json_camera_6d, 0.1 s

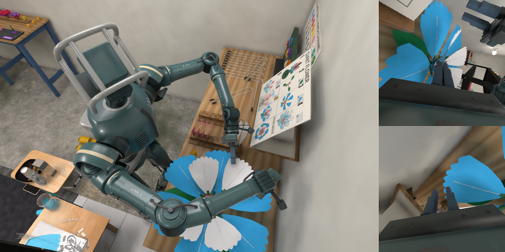R 316 236 847, 40 29 87, -65 76 4, 20. L 194 156 928, 4 100 -6, -26 -4 -97, 1. Base. Camera 1877, -3 -59 -81
{"right": {"position": [0.316, 0.236, 0.847], "rotation": [0.652, 0.582, -0.487, -0.647, 0.762, 0.044], "gripper": 0.020}, "left": {"position": [0.194, 0.156, 0.928], "rotation": [0.966, -0.051, -0.253, -0.255, -0.044, -0.966], "gripper": 0.001}, "base": [0.000, 0.000, 0.000]}

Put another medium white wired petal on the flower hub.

{"right": {"position": [0.316, 0.236, 0.847], "rotation": [0.652, 0.582, -0.487, -0.646, 0.762, 0.044], "gripper": 0.020}, "left": {"position": [0.191, 0.160, 0.929], "rotation": [0.966, -0.052, -0.253, -0.256, -0.044, -0.966], "gripper": 0.000}, "base": [0.000, 0.000, 0.000]}
